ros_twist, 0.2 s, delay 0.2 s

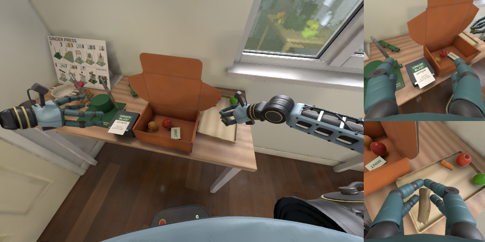R 483 -265 121, 59 36 -72, 57 -82 6, 0, tips 19 -8 131, 19 5 131, -19 20 131, -19 -18 131. L 485 269 236, 58 -64 -50, -74 -67 0, 112, tips 19 66 131, 19 -66 131, -19 -66 131, -19 66 131. Base. Camera 127 -11 566, 62 -9 -78, -15 -99 0

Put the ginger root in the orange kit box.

right_twist: {linear: {x: -0.001, y: 0.224, z: 0.027}, angular: {x: -0.29, y: 0.30, z: 0.45}}
right_gripper: {position: 0.000}
right_thumb: {thumb_x: 0.000, thumb_y: 0.000, thumb_z: 0.000}
right_index: {index_x: 0.000, index_y: 0.000, index_z: 0.000}
right_middle: {middle_x: 0.000, middle_y: 0.000, middle_z: 0.000}
right_ring: {ring_x: 0.000, ring_y: 0.000, ring_z: 0.000}
left_twist: {linear: {x: 0.000, y: 0.000, z: 0.000}, angular: {x: 0.00, y: 0.00, z: 0.00}}
left_gripper: {position: 0.112}
left_thumb: {thumb_x: 0.000, thumb_y: 0.000, thumb_z: 0.000}
left_index: {index_x: 0.000, index_y: 0.000, index_z: 0.000}
left_middle: {middle_x: 0.000, middle_y: 0.000, middle_z: 0.000}
left_ring: {ring_x: 0.000, ring_y: 0.000, ring_z: 0.000}
cmd_vel: {linear: {x: 0.000, y: 0.000}, angular: {z: 0.00}}
